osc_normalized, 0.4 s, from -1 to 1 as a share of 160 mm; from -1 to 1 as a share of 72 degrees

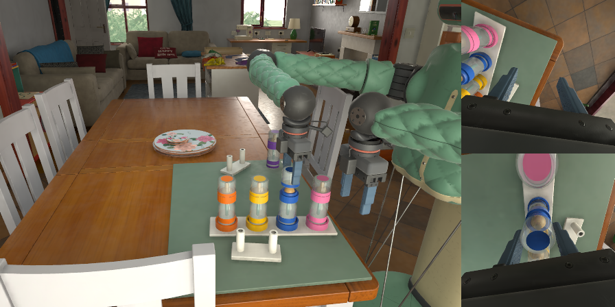R 635 89 962, 0 0 -100, -7 100 0, 50. L 547 270 985, 0 0 -100, -7 100 0, 69. Base. Camera 958 870 1393, -17 -90 -40, -98 18 1

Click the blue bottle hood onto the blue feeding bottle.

[0.002, 0.001, -0.139, 0.006, 0.000, 0.000, 0.26, 0.000, 0.000, 0.000, 0.000, 0.000, 0.000, -0.25, 0.000, 0.000, 0.000]
